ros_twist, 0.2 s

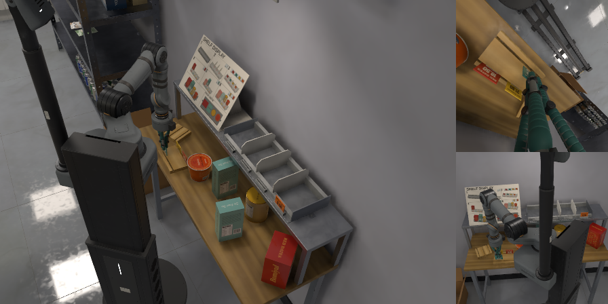R 478 26 79, -1 1 -100, -64 77 2, 7. Base. Camera -974 -605 1512, 72 15 -68, 24 -97 4

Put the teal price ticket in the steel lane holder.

twist: {linear: {x: -0.076, y: -0.131, z: 0.122}, angular: {x: 0.02, y: 0.01, z: 0.04}}
gripper: {position: 0.000}
cmd_vel: {linear: {x: 0.000, y: 0.000}, angular: {z: 0.00}}
